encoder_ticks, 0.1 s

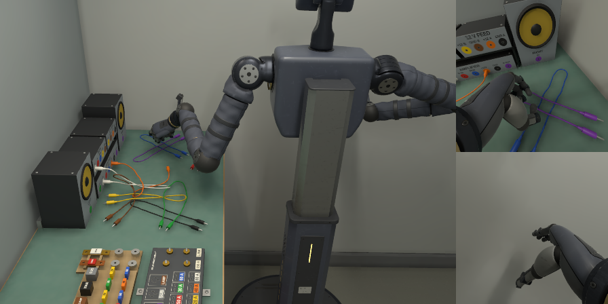R joints 21 73 -71 138 -47 -67 105, 448 -254 203, 71 0 -71, 71 0 71, 96, tips 15 -12 123, 21 106 124, 4 106 125, -13 107 122, -28 104 102. L joints -14 22 26 108 -5 -73 90, 399 561 60, 46 2 -89, 10 -99 3, 10, tips 17 -29 106, 17 -65 108, 6 -43 74, -10 -40 66, -21 -39 59. Torso joints 832. Base. Camera -1297 324 929, 88 -3 -48, -2 -100 2
2290,2883,1244,3615,1518,1285,3243,96,15,-12,123,21,106,124,4,106,125,-13,107,122,-28,104,102,1890,2301,2345,3279,1988,1215,3075,10,17,-29,106,17,-65,108,6,-43,74,-10,-40,66,-21,-39,59,832,0,0,2048

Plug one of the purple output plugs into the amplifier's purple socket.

2291,2883,1245,3615,1519,1285,3241,96,15,-12,123,21,106,124,4,106,125,-13,107,122,-28,104,102,1859,2371,2314,3265,2122,1325,2970,10,18,-29,106,18,-64,108,6,-43,74,-10,-40,65,-21,-39,59,832,0,0,2048
